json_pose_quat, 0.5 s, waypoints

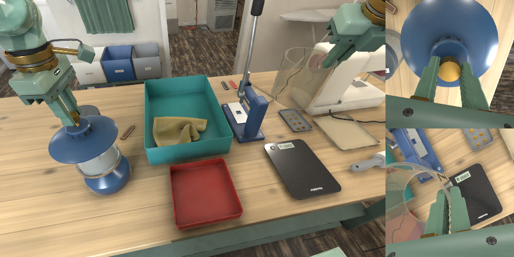R 431 -427 363, 37 -14 -92, -32 -95 1, 5. L 492 173 280, 0 0 -100, -98 18 1, 26. Base. Head -14 46. Camera 126 -21 553, 67 -17 -72, -25 -97 0
{"right": {"position": [0.431, -0.427, 0.363], "rotation": [0.039, 0.966, -0.160, 0.199], "gripper": 0.005}, "left": {"position": [0.492, 0.173, 0.280], "rotation": [0.001, 0.639, -0.769, -0.002], "gripper": 0.026}, "base": [0.000, 0.000, 0.000], "head": [-0.249, 0.800]}

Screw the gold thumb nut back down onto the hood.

{"right": {"position": [0.431, -0.427, 0.364], "rotation": [0.038, 0.966, -0.160, 0.200], "gripper": 0.000}, "left": {"position": [0.491, 0.173, 0.276], "gripper": 0.000}}
